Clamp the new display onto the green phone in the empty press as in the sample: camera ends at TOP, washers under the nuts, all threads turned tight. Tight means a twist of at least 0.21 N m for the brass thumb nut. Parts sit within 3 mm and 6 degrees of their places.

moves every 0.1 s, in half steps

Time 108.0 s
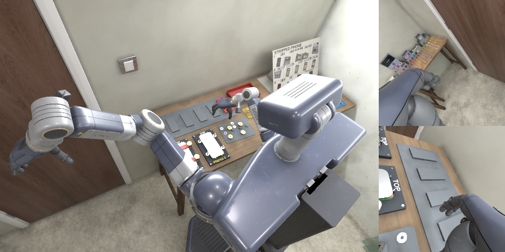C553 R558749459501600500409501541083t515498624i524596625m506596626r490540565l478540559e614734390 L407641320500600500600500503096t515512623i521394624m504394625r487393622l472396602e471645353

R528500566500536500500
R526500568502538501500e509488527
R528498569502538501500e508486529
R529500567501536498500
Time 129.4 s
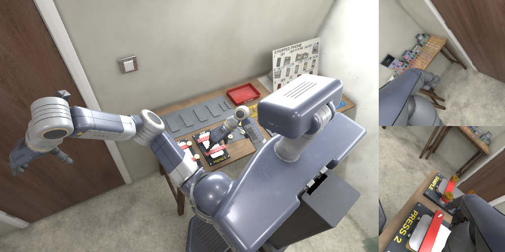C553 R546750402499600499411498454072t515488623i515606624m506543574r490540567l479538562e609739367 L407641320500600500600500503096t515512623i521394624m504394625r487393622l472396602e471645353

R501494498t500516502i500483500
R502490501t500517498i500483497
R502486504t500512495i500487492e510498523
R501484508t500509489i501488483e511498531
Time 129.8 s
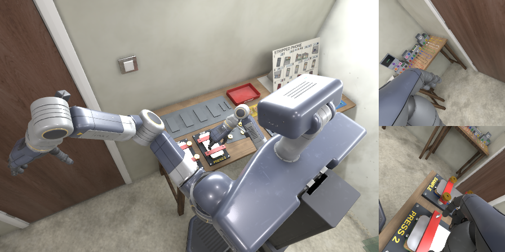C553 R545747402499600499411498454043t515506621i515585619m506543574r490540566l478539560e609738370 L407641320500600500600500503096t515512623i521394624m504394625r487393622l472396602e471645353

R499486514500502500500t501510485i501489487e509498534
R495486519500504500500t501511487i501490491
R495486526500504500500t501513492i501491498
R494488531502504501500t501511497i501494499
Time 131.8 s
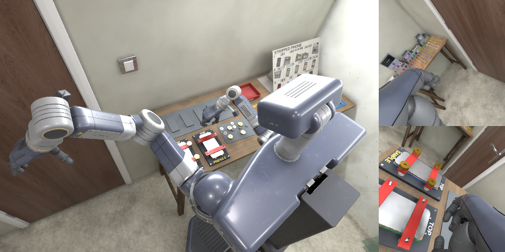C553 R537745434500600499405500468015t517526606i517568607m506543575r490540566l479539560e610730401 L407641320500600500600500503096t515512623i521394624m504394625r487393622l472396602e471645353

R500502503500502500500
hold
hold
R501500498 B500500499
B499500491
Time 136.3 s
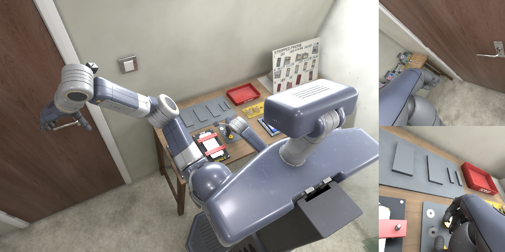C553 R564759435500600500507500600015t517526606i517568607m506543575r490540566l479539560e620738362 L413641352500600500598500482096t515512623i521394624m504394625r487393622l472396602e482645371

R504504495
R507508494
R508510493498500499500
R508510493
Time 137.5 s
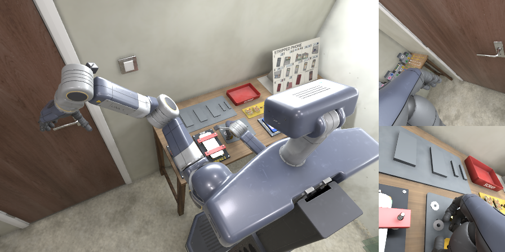C553 R566766433500600499506500600015t517526606i517568607m506543575r490540566l479539560e620738356 L412641352500600500598500482096t515512623i521394624m504394625r487393622l472396602e482645371

R499500493
R497500488
R497500483
R497500483i499501501
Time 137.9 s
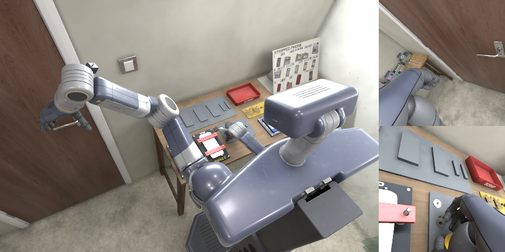C553 R565766431500600500506500600015t517526606i517568607m506543575r490540566l479539560e620738355 L413641352500600500598500482096t515512623i521394624m504394625r487393622l472396602e482645371

R497500483
R496500485
R498500490
hold
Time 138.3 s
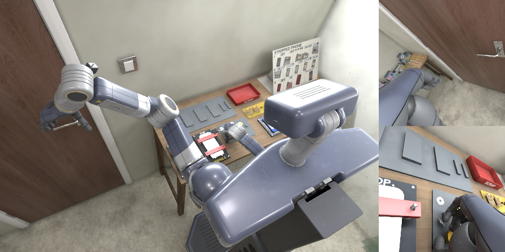C553 R564766429500600500506500600015t517526606i517569608m506543575r490540566l479539560e620738354 L412641352500600500598500482096t515512623i521394624m504394625r487393622l472396602e482645371

hold
hold
R504498502
R504492506500498500500
R504482506i500499500
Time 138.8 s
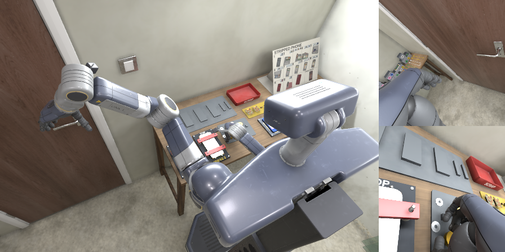C553 R564764429501600500506500600015t517526606i517569608m506543575r490540566l479539560e620738354 L412641352500600500598500482096t515512623i521394624m504394625r487393622l472396602e482645371

R504474502499494502500
R502476501499482502500
R501480503502470501500
R499486506502464501500
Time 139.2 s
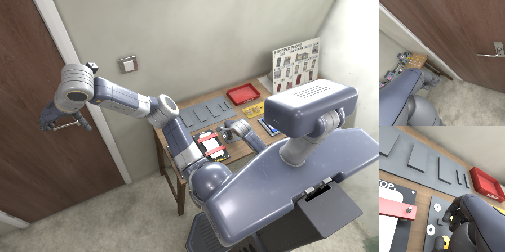C553 R564760430500600500489500599015t517526606i517568608m506543575r490540566l479539560e620738354 L412641352500600500598500482096t515512623i521394624m504394625r487393622l472396602e482645371

R498492508500464500500i500499499
R498502508500466500500t500501500
R499510506502468501500i500499500
R501508503502480501500
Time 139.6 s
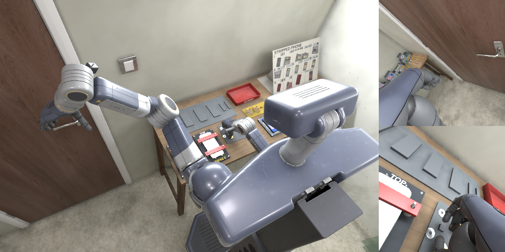C553 R563761432500600500465500594014t517526606i517568608m506543575r490540566l479539560e619738352 L412641352500600500598500482096t515512623i521394624m504394625r487393622l472396602e482645371

hold
hold
hold
hold
R500506496t500499500i500501500
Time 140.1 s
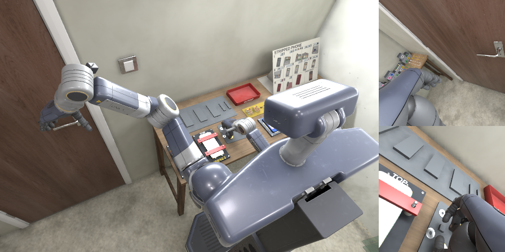C553 R563761432500600500464500593014t517526606i517568608m506543575r490540566l479539560e619738351 L412641352500600500598500482096t515512623i521394624m504394625r487393622l472396602e482645371

R499510493498498499500
R498510490
R499510493
R500516496
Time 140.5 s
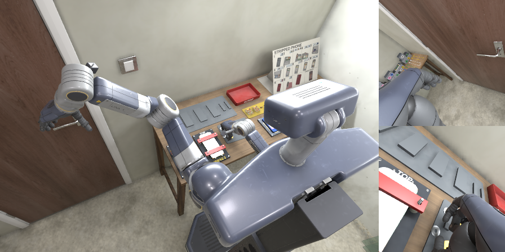C553 R562763431501600499463501593015t517526606i517569608m506543575r490540566l479539560e619738350 L412641352500600500598500482096t515512623i521394624m504394625r487393622l472396602e482645371

R501520498
R503520499
R503518499
R503510499
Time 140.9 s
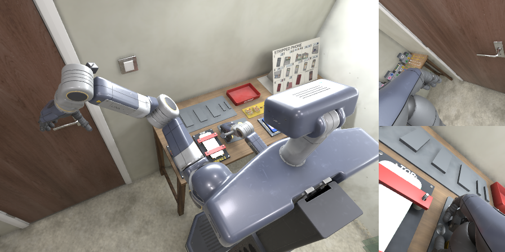C553 R562768431500600500463500593015t517526606i517568607m506543575r490540566l479539560e619738348 L413641352500600500598500482096t515512623i521394624m504394625r487393622l472396602e482645371

R501504498
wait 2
Rt500504500i500496500
Rt500505500
hold
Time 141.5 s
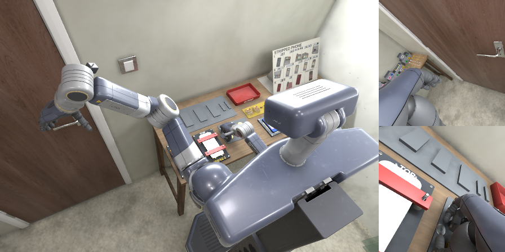C553 R562768431500600500463500593011t517528606i517566607m506543575r490540566l479539560e619738347 L413641352500600500598500482096t515512623i521394624m504394625r487393622l472396602e482645371

Ri500496501
Ri500496501
Rt500501500
Rt501502500i501496500
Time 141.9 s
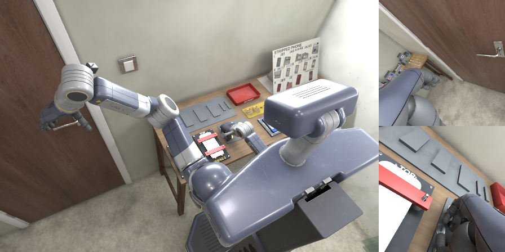C553 R562767431500600500463500593007t517531606i518564608m506543574r490540566l479539560e619738347 L412641352500600500598500482096t515512623i521394624m504394625r487393622l472396602e482645371

Rt500503500
Rt500500499i500498499m500500499r500500499l500500499
Rt500502499i500496499m500500497r500500497l500500497
hold
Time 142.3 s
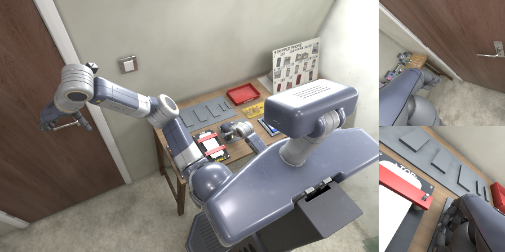C553 R562768431500600500463500593005t517532606i518562607m506543573r490540565l479539559e619738347 L412641352500600500598500482096t515512623i521394624m504394625r487393622l472396602e482645371

Rm500500497r500500497
Rt501503499m500500497r500500497l501500498
Ri501496499m500500497l501501498
R504504497m500500497r500500497l501501498
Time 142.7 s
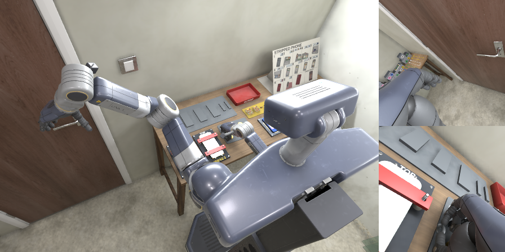C553 R562768431500600500463500593005t518532606i518562608m506543569r490540562l479540556e619738347 L412641352500600500598500482096t515512623i521394624m504394625r487393622l472396602e482645371

R504502497m500500497r500500497l500500498
R502496496
R502488496t500504498m500500497r500501498l500500498
R501472498
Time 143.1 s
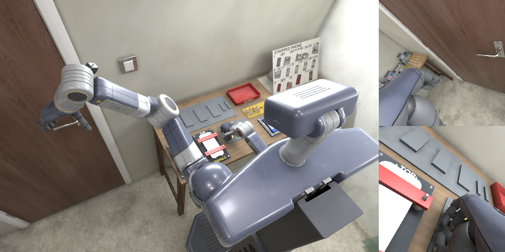C553 R562767430500600499463501593005t518532606i518561608m506543566r490540559l479540554e619738348 L412641352500600500598500482096t515512623i521394624m504394625r487393622l472396602e482645371

R498458499501498503500
R488440497500494500500i500495498m500501499r500501499l500501499
R474428494500492500500e510500578
R450448490500492500500
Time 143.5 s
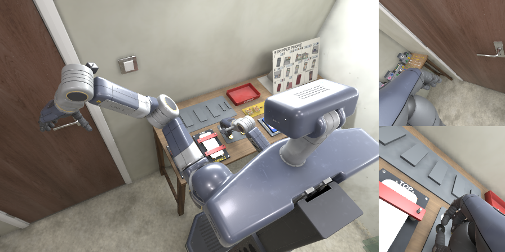C553 R559754430500600500460500592005t518532606i518561608m506544564r490541558l478541552e620738358 L413641351500600500598500482096t515512623i521394624m504394625r487393622l472396602e482645371

R433480487500494500500
R443506489500494500500
R469522495
R489518495499498502500
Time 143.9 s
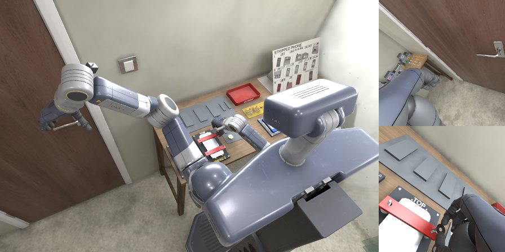C553 R547754428501600500456500590005t518532606i518561608m506544564r490541557l478541552e620737369 L412641352500600500598500482096t515512623i521394624m504394625r487393622l472396602e482645371

hold
R503500499
hold
hold
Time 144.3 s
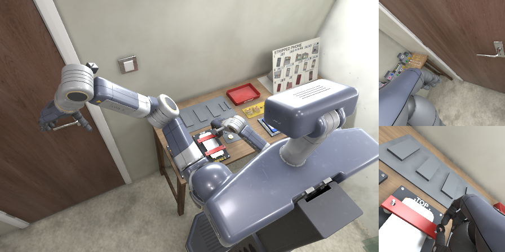C553 R547755428500600500456500590005t518532606i518561608m506544564r490541557l478541552e620737368 L413641351500600500598500482096t515512623i521394624m504394625r487393622l472396602e482645371

hold
hold
R502500501502500501500
R502504501
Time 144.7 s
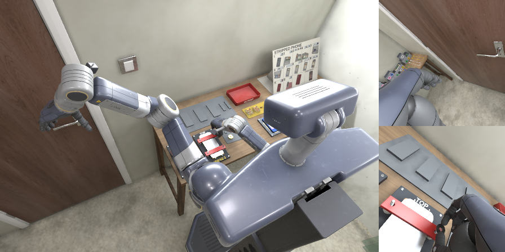C553 R546755428500600500456500590005t518532606i518561608m506544564r490541557l478541552e620737368 L412641352500600500598500482096t515512623i521394624m504394625r487393622l472396602e482645371

R503510499
R503514499
R503518499
R503518499
